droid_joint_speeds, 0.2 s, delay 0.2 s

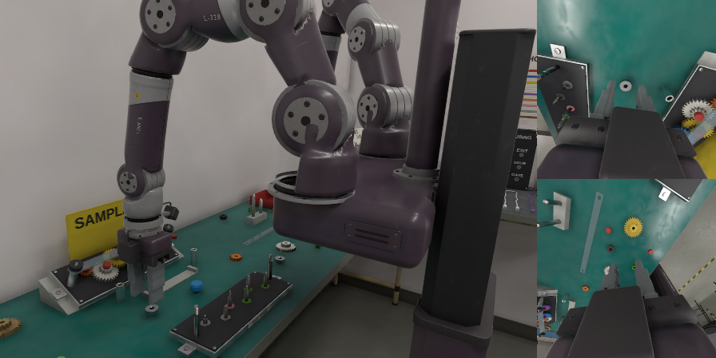R joints 30 23 12 135 1 10 25, 290 -320 176, 0 0 -100, -82 -57 0, 31. L joints 11 24 57 89 0 10 79, 361 249 55, 0 0 -100, 100 1 0, 39. Torso joints 780. Base. Camera -172 703 450, 50 -83 -24, -85 -52 4

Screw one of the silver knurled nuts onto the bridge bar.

[0.01, -0.01, 0.00, 0.01, 0.01, -0.01, -0.01, 0.67, -0.01, 0.22, 0.04, -0.16, -0.01, -0.11, 0.00, 0.58, 0.000, 0.000, 0.000, 0.00]
